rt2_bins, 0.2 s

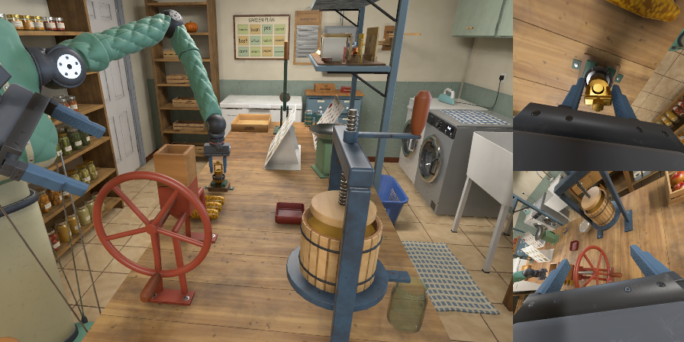R 783 -111 486, 42 69 -59, 58 -70 -41, 110. L 378 681 93, 0 0 -100, -86 -51 0, 49. Base. Camera 1234 -358 650, -49 78 -39, 85 53 -1

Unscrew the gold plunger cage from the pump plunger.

0 128 128 128 128 128 128 0 128 128 128 129 128 44 142 128 128 128
